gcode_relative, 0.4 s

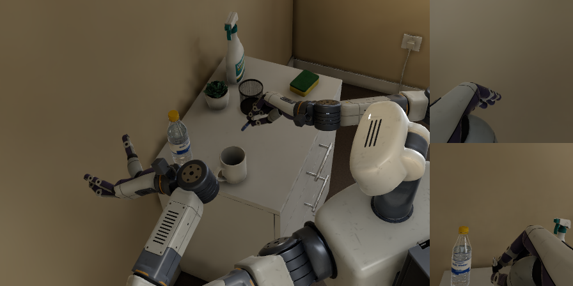R 572 48 217, 31 66 -68, 86 11 50, 0, tips 13 36 125, 16 55 127, 6 44 69, -10 41 61, -21 40 55. L 415 470 466, 97 24 4, 20 -88 43, 96, tips 15 12 123, 21 -106 124, 4 -106 125, -13 -107 122, -28 -104 102. Base. Camera -370 485 1360, 61 -20 -76, -42 -90 -9

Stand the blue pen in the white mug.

T1 G91 G1 X2.6 Y30.4 Z10.0 A3.4 B20.2 C5.2 S0.0
